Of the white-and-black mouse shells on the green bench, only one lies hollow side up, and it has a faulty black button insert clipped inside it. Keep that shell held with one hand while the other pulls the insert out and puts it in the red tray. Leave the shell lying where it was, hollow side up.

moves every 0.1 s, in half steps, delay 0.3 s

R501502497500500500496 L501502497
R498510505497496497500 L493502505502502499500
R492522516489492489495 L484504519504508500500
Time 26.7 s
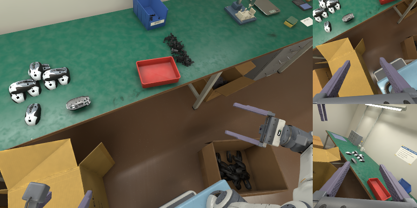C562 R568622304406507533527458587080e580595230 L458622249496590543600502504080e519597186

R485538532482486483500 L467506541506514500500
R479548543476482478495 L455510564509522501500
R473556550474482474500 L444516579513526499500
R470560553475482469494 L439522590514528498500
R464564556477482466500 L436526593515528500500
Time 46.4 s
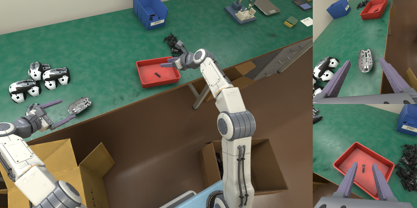C562 R524674402449571549569500572040e574623297 L417683334542559569569529434078e448638241

hold
hold
hold
hold
hold
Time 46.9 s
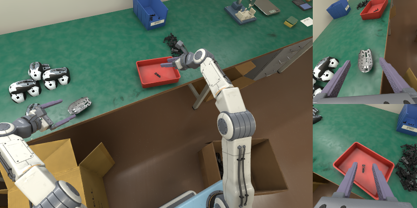C562 R524674402449571549569500572040e574623297 L417683334542559569569529434078e448638241

done
